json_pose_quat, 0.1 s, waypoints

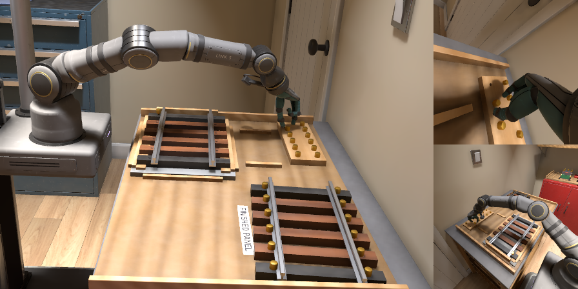R 695 40 58, 9 -13 -99, 83 56 0, 16, tips 12 19 105, 13 59 105, 5 36 62. Base. Camera 421 -1274 578, 5 91 -41, 100 -3 6
{"arm": {"position": [0.695, 0.040, 0.058], "rotation": [0.069, 0.466, 0.881, -0.036], "gripper": 0.016, "thumb": [0.012, 0.019, 0.105], "index": [0.013, 0.059, 0.105], "middle": [0.005, 0.036, 0.062]}, "base": [0.000, 0.000, 0.000]}

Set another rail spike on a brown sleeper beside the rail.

{"arm": {"position": [0.694, 0.040, 0.056], "gripper": 0.015, "thumb": [0.012, 0.022, 0.105], "index": [0.013, 0.057, 0.105], "middle": [0.005, 0.037, 0.061]}, "base": [0.000, 0.001, -0.001]}
